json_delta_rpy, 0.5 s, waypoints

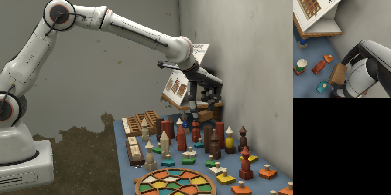R 772 -17 135, 2 -1 -100, 91 42 2, 41, tips 22 24 177, 22 108 178, 9 63 89, -14 60 80, -31 60 72. Base. Camera 206 -1208 433, 27 95 -17, 96 -29 -8

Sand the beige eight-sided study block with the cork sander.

{"arm": {"position": {"x": -110.4, "y": -7.3, "z": 26.2}, "rotation": {"roll": 0.0, "pitch": 1.3, "yaw": 20.6}, "grip": 0.19, "thumb": {"thumb_x": 3.0, "thumb_y": 37.3, "thumb_z": -8.3}, "index": {"index_x": 3.9, "index_y": -36.8, "index_z": -9.0}, "middle": {"middle_x": 0.1, "middle_y": -0.5, "middle_z": 0.6}, "ring": {"ring_x": -0.3, "ring_y": 0.4, "ring_z": -0.1}, "little": {"little_x": 1.0, "little_y": -0.8, "little_z": 1.1}}}
